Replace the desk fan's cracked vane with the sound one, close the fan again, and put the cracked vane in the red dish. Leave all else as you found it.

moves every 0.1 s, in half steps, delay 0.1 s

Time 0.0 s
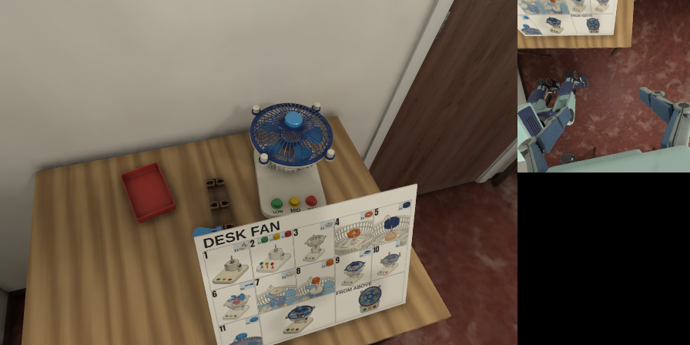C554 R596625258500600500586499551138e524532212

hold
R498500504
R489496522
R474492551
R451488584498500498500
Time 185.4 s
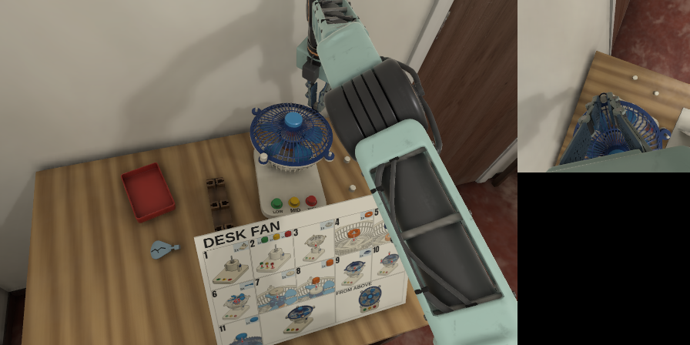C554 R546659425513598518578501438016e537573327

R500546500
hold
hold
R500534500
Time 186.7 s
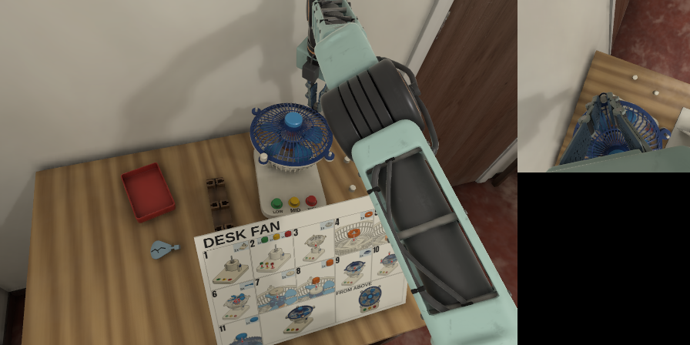C554 R546658425513598517578500438017e536572327

hold
hold
hold
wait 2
R500498500
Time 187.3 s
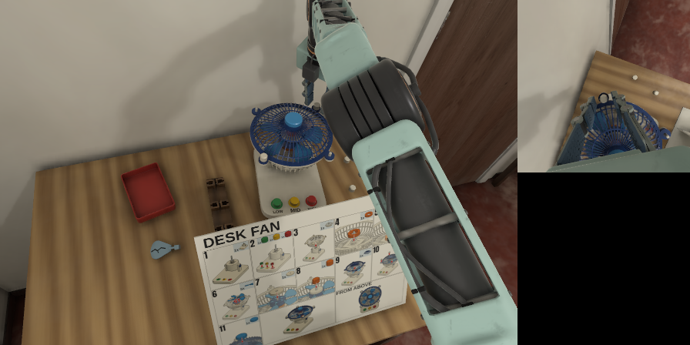C554 R546658425513598516578500438036e536573327

R500478500
R504460498500494500504
R520460491502470500500
R537476481504442498500
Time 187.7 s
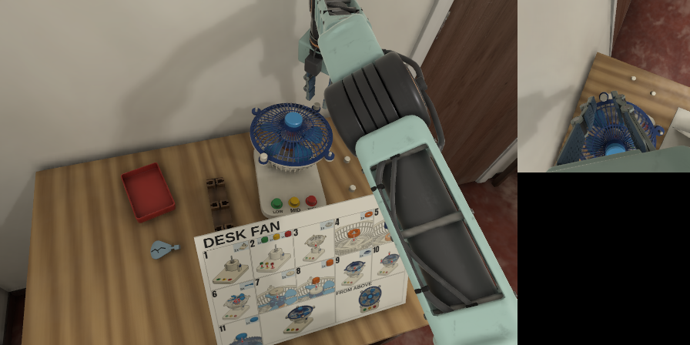C554 R548652424511598518584501446040e537566325

R547490476504428498500
R549504474504424500500
R553510474504420500500
R549514476502422498500
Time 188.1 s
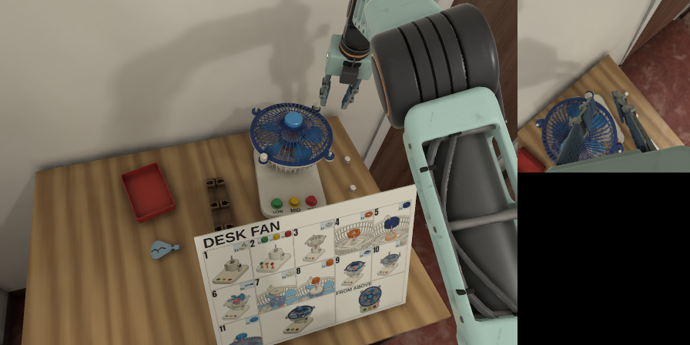C554 R558652419499597525600501499040e546550321

R549532478502422498500
R545556479500428500500e575512516
R543582481500436502500e569536526
R535600485500444502500
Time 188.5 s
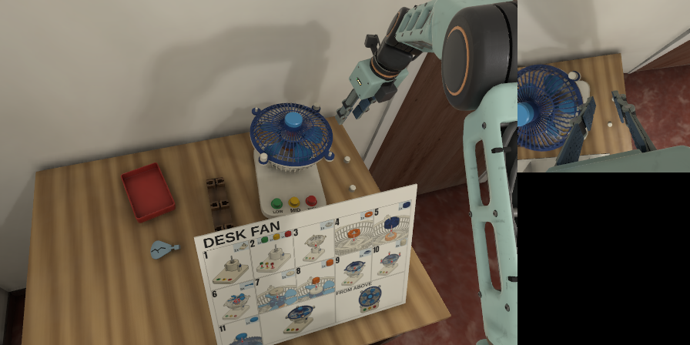C554 R568664414487597522586500551040e563552324

R528606487500450500500
R526604487500456500500
R520580491500470500500
R512552494502482500500
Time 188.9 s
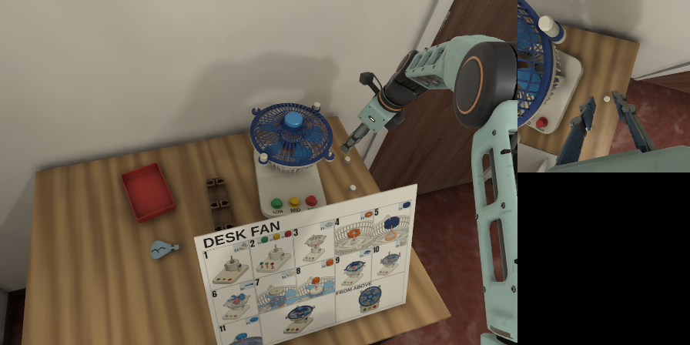C554 R574685411480597516566501575040e574566330

R504526498
hold
hold
hold
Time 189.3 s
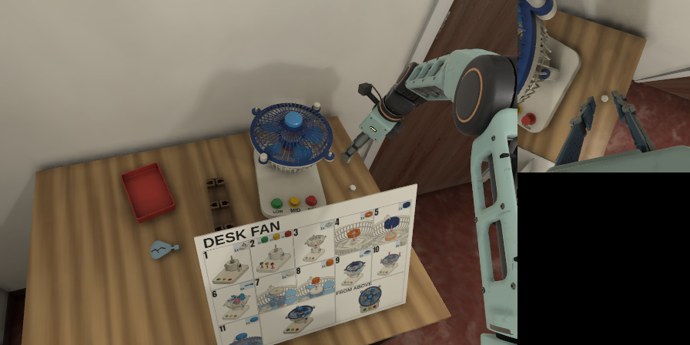C554 R575688411480596517563500578040e575568330

hold
hold
R502520496498500500488
R506538494
R504540496
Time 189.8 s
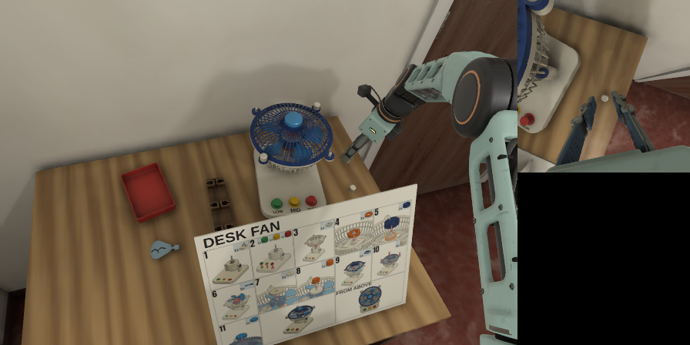C554 R575692411480597516563501578028e575571331

R502528498
R500514500
hold
R500500500
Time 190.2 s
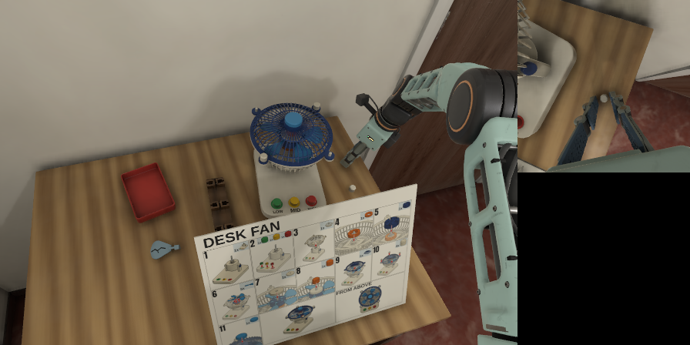C554 R575696410480597516563501578028e576574332

R500500500500500498472
hold
hold
hold
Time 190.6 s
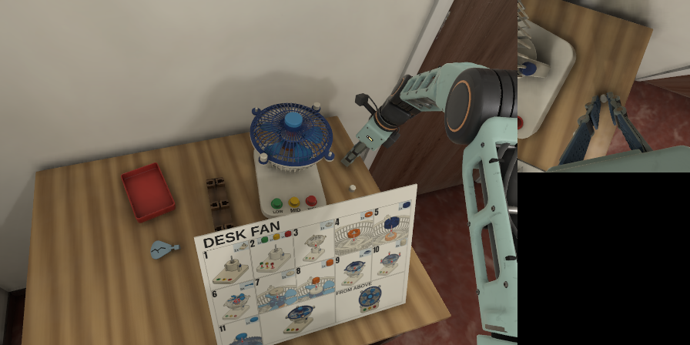C554 R575696410480597516563500578016e575574332

hold
hold
hold
hold
R500476500
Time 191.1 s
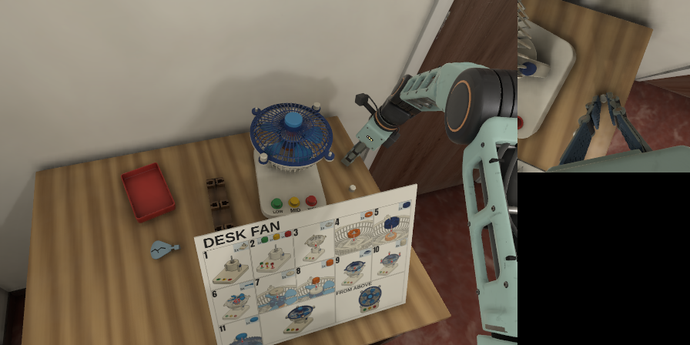C554 R575696410480597516563500578016e575574332

R498448500
R488418502
R476404503
R464396505
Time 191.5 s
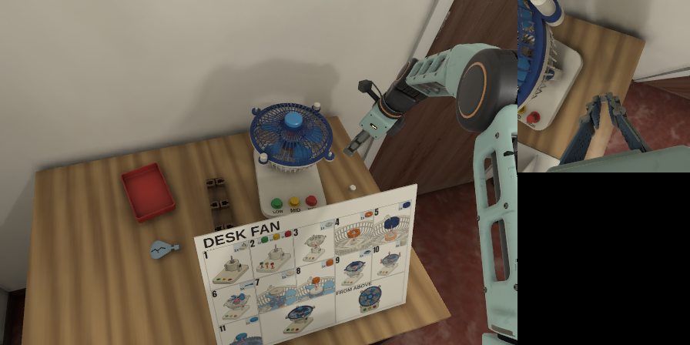C554 R573680411480597516563500578016e573562329

R458392507
R450396506
R442402508e461456479
R426416512e454470484
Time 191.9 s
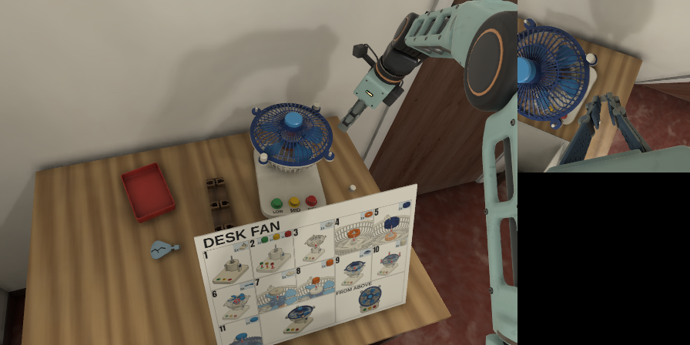C554 R560655413480597516563500578016e566550323

R409432515e450484488
R401456517e450500496
R393468516e448510500
R389482516e448520504
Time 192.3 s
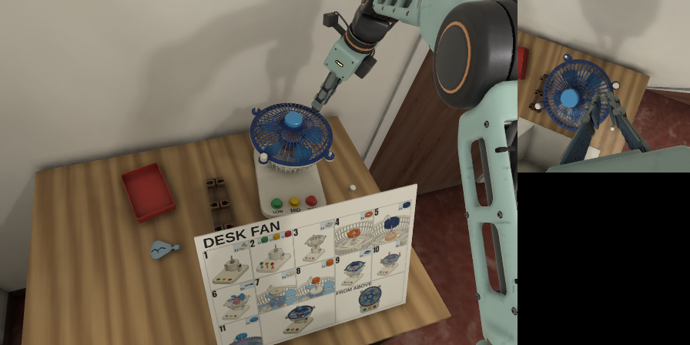C554 R540645416481597516563500578016e554549322

R387492516e448530506
R387500518e448540510
R397506517
R420506513
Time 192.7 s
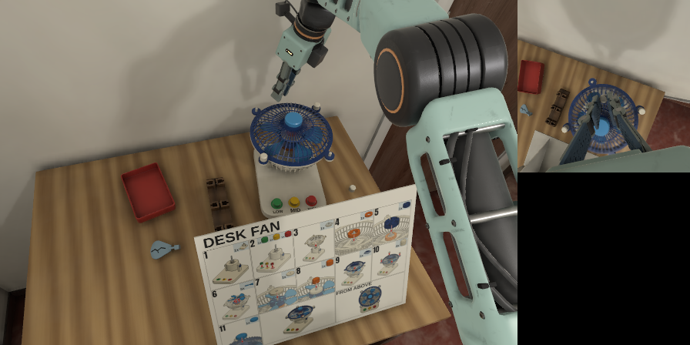C554 R516645419481597515563500578016e543558324

R446504508
R474500503
R492500502
hold
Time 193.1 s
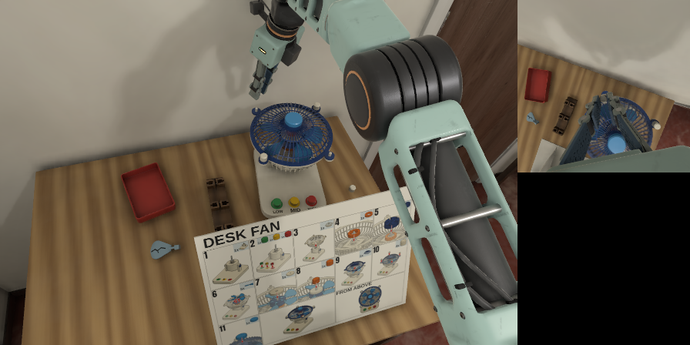C554 R508645420480597516563500578016e540562325

hold
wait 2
R502498502
hold
R502500500
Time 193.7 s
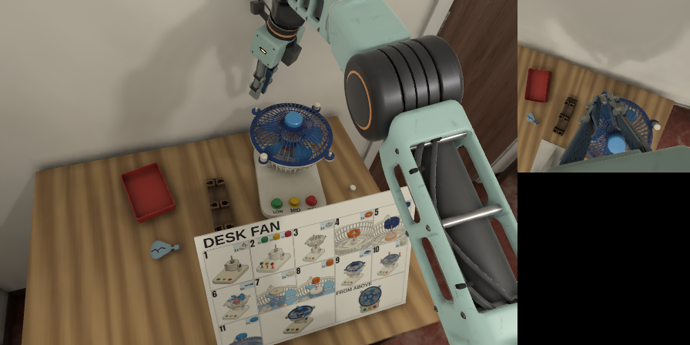C554 R508645421480597516563500578016e540562325

hold
R500500500
R500502500
R500514500
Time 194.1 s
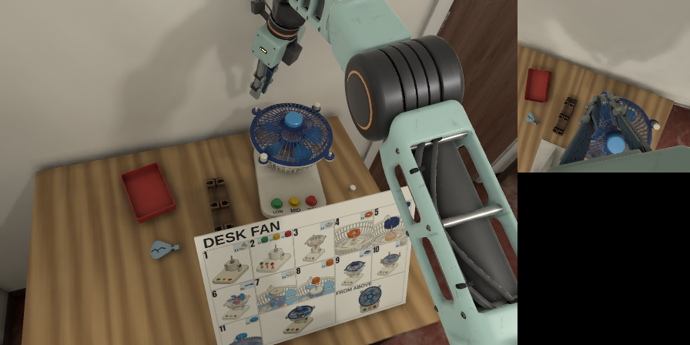C554 R509645421480597516563500578016e540562325

R500528498
R500538498
R498540498502500500500
R500534500
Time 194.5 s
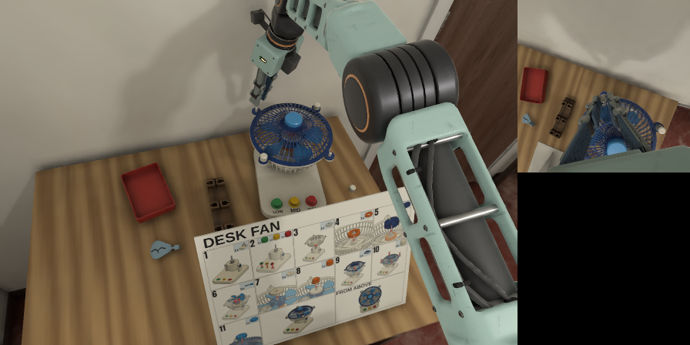C554 R509653420480597516563500578016e540564325

R500528500
R500522500
R500516500
R500508500
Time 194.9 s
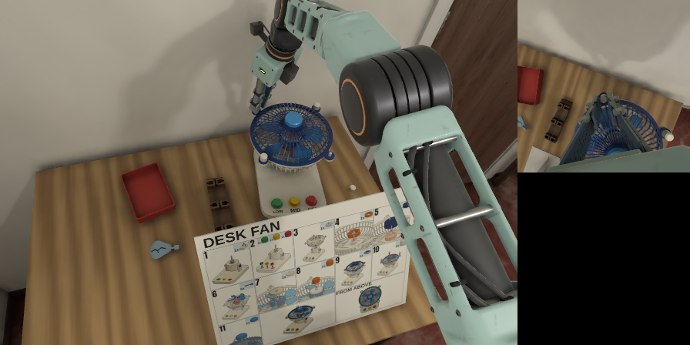C554 R509658420480597516563500578016e539566326

R500502500
hold
hold
R500512500
R500524500
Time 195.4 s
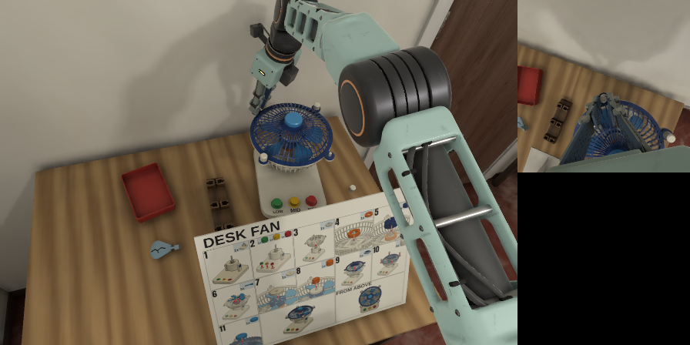C554 R509658421480597517563499578016e539566326

R500536500
R500546500
R500546500
R500546500496500498500
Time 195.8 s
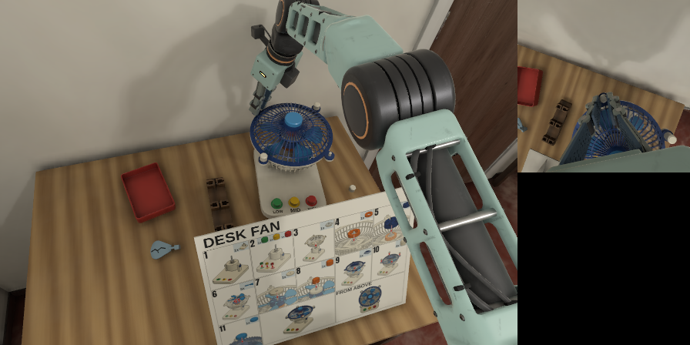C554 R509659420479596518563499578016e540567327

hold
hold
R500534500
R500522500
R498508500
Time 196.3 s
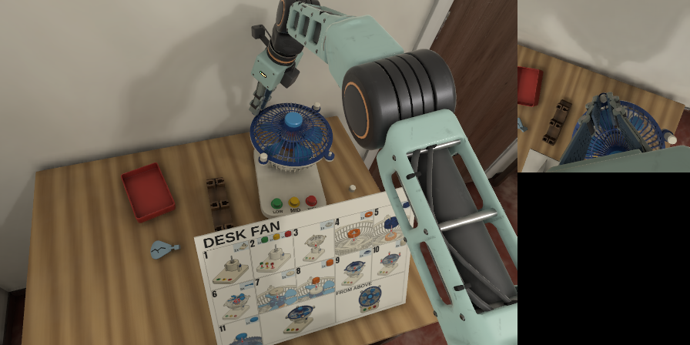C554 R509659421479596518563500578016e540566326

R500498500
R500496500
hold
hold
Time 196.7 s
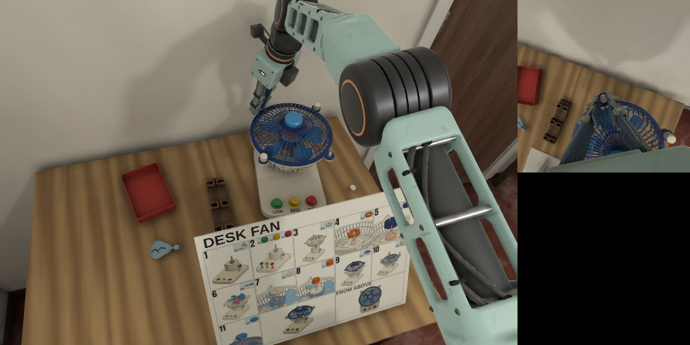C554 R509658421480597516563500578016e540566326

R500498500500500500520
hold
R500502498
hold
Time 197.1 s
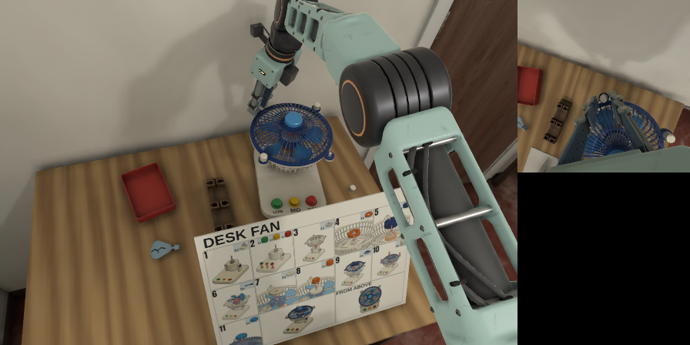C554 R509658420480597516563500578036e540566326

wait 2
R500500500
R500496500
R500476500
R504456498498500496504
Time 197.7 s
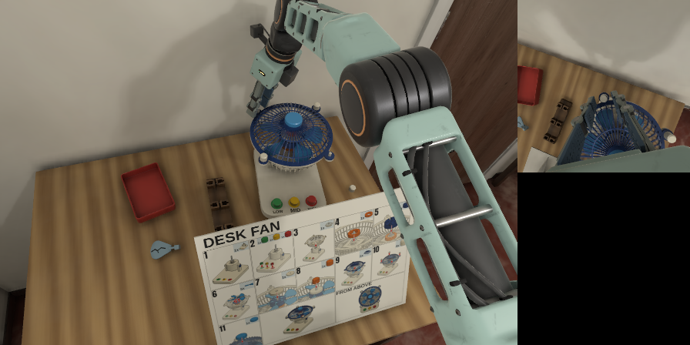C554 R509656420480597516563500578036e540565326

R524444489495500482500
R549446476489500470500
R575460460483500473500
R600478449479502483500
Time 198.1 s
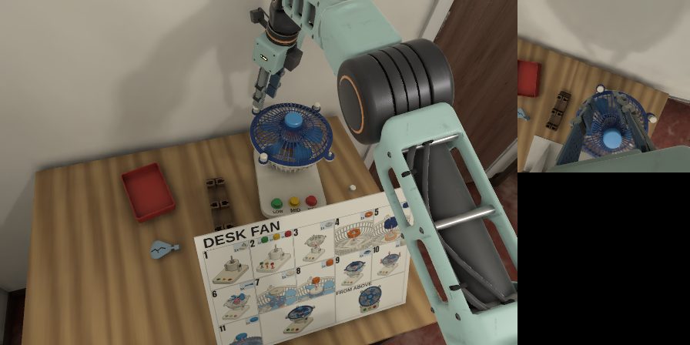C554 R516646417494599511562495578040e538561324

R608494446484502493500
R606498445490500498500e531434475
R608502444
R604506447
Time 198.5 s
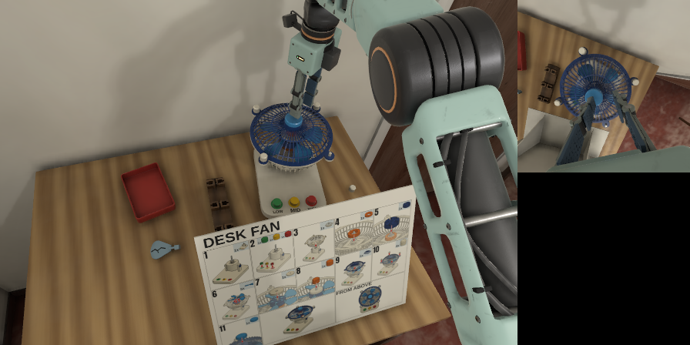C554 R539644405499600501563500578040e546547319

R604516447
R598528449
R585556457496500498500
R567584466
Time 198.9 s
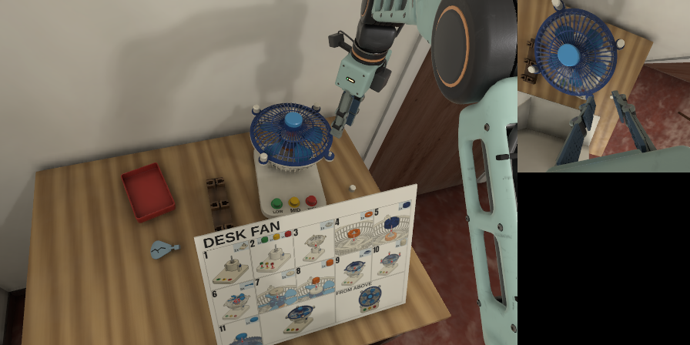C554 R562649393499600501563500578040e554540316

R545604477
R533610483500500500500
R524608487e509550532
R520604489
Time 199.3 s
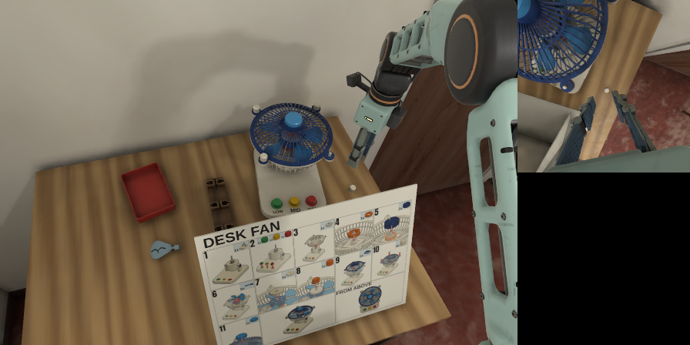C554 R571672388499600499563501578040e558549323

R512580494
R508556496
R504528498
hold
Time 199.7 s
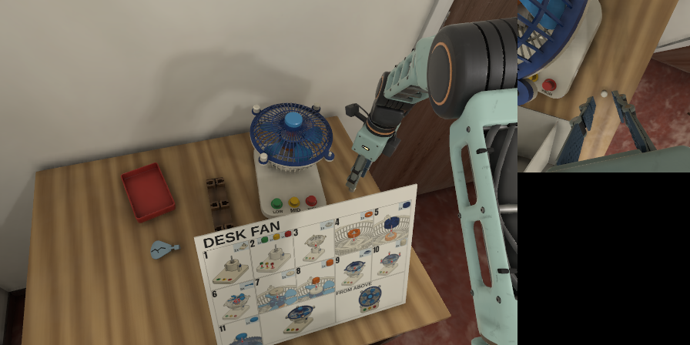C554 R574688387500600499563501578040e560557327

hold
hold
R500518498502500500488
R502538498
